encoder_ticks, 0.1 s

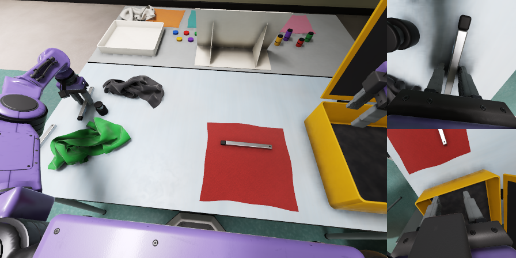R joints 114 79 88 109 -26 -139 3, 433 -389 262, 0 -1 -100, 99 -16 0, 50. L joints 90 40 48 25 -26 -87 13, 602 553 19, 0 0 -100, -15 99 0, 32. Torso joints 652. Base. Head 6 57. Camera 120 7 614, 54 5 -84, 10 -100 0
3340,2950,3048,3283,1754,464,2087,50,3069,2506,2599,2336,1756,1057,2196,32,652,0,0,2048,2112,2700

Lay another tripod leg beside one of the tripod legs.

3340,2950,3048,3283,1754,465,2087,50,3067,2505,2600,2334,1757,1056,2195,0,652,0,0,2048,2110,2699
